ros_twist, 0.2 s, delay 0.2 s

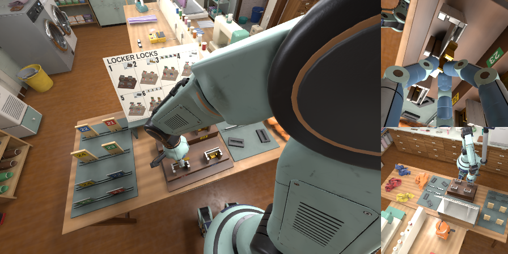R 268 209 160, 1 -14 -99, 99 12 -1, 5, tips 0 -17 150, 6 3 145, -6 4 146. Base. Camera 42 201 715, 55 -8 -83, -14 -99 0

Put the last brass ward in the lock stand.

twist: {linear: {x: 0.000, y: 0.000, z: 0.000}, angular: {x: 0.00, y: 0.00, z: 0.00}}
gripper: {position: 0.000}
thumb: {thumb_x: 0.000, thumb_y: 0.000, thumb_z: 0.000}
index: {index_x: 0.000, index_y: 0.000, index_z: 0.000}
middle: {middle_x: 0.000, middle_y: 0.000, middle_z: 0.000}
cmd_vel: {linear: {x: 0.000, y: 0.000}, angular: {z: 0.00}}
